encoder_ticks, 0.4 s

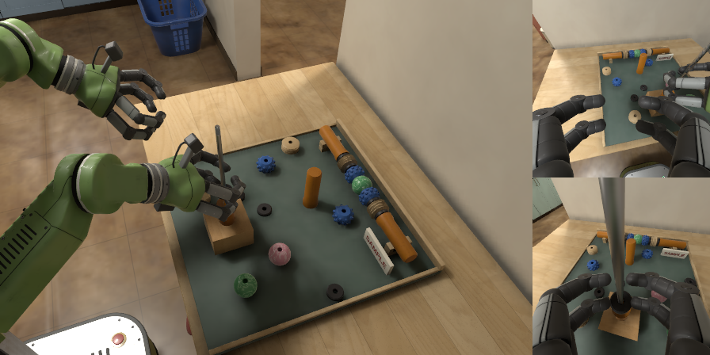R joints -33 -36 50 95 -1 -64 128, 514 3 162, 80 21 -56, 25 -97 0, 17, tips 18 -19 130, 18 14 129, -18 20 130, -18 -22 130. L joints 1 -52 39 130 33 -79 100, 430 162 218, 78 -16 -61, -20 -98 0, 40, tips 18 28 131, 18 -28 130, -18 -28 130, -18 28 130. Torso joints 787. Base. Camera 402 -460 731, 23 61 -76, 94 -35 1
1677,1635,2612,3127,2039,1316,3509,17,18,-19,130,18,14,129,-18,20,130,-18,-22,130,2062,1461,2497,3532,2425,1151,3188,40,18,28,131,18,-28,130,-18,-28,130,-18,28,130,787,0,0,2048

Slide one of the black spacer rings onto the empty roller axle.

1677,1648,2571,3096,2003,1383,3512,17,18,-19,130,18,14,128,-18,15,129,-18,-17,128,2062,1461,2497,3532,2425,1151,3187,41,18,28,131,18,-28,130,-18,-28,130,-18,28,130,787,0,0,2048
